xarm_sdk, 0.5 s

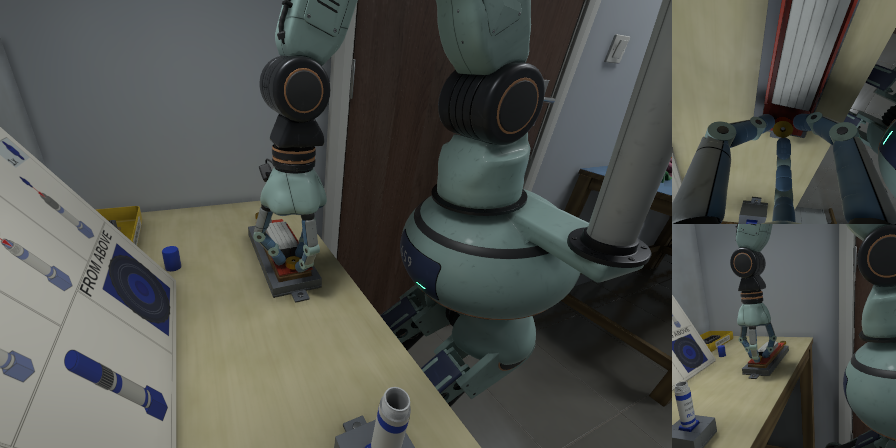R 288 36 52, -1 0 -100, -99 15 1, 26, tips 0 -21 146, 18 11 146, -18 10 147. Base. Camera 360 469 337, -27 -85 -45, -96 27 7
arm.set_servo_cartesian([287.7, 36.1, 52.4, 179.6, 0.0, -98.9])
arm.set_gripper_position(157)
arm.move_thumb(0.0, -21.0, 146.3)
arm.move_index(18.2, 10.7, 146.5)
arm.move_middle(-18.5, 10.3, 146.9)
base.move(0.0, 0.0, 0.0)

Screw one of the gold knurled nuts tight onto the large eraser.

arm.set_servo_cartesian([287.8, 36.2, 51.1, 179.6, 0.0, -93.8])
arm.set_gripper_position(104)
arm.move_thumb(0.0, -17.0, 146.3)
arm.move_index(14.2, 8.7, 146.5)
arm.move_middle(-13.5, 7.3, 146.9)
